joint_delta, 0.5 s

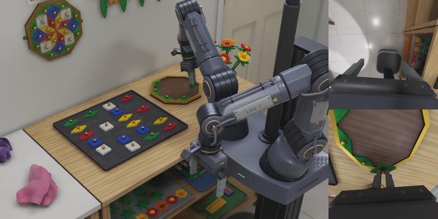R joints 105 34 -13 84 9 53 -52, -141 -603 85, -7 20 -98, -93 -38 -1, 11. L joints -16 20 3 102 -22 66 29, 422 140 280, 0 0 -100, 0 -100 0, 110. Torso joints 531. Base. Camera 1110 868 1189, -49 -67 -55, -81 59 0

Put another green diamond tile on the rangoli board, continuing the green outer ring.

R515525502503505468480496 B500500500
